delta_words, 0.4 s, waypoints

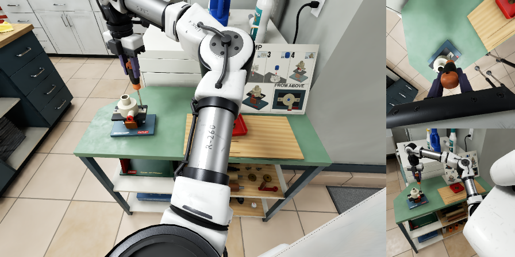R -204 322 545, -1 100 -2, 88 0 -48, 31. Base. Head -24 48. Camera 591, 0 74 67, 100 0 0

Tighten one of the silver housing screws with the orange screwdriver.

R left 1 down 4 away 6 cw 58 tipright 1 close 9 B500500500
